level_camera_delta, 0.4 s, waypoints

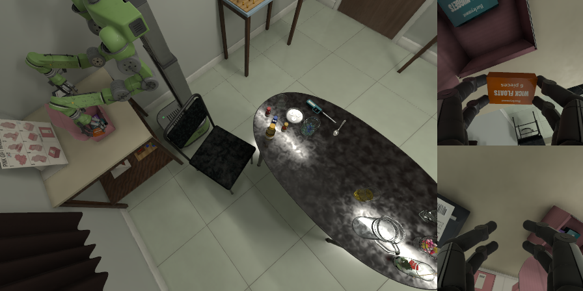R -1169 940 799, -1 99 -13, 94 -4 -35, 39, tips 18 -27 146, 18 28 147, -18 28 146, -18 -28 147. L -914 970 496, 13 97 -19, 96 -8 28, 69, tips 19 45 147, 18 -40 146, -18 -41 146, -18 44 147. Base. Camera 1092, -12 93 34, 99 13 0

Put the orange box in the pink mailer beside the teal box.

R481493525501462494500i500500500m500500500r500500501 L437492557504456512486t500495500i500513498m500513498r500483498 B500500500
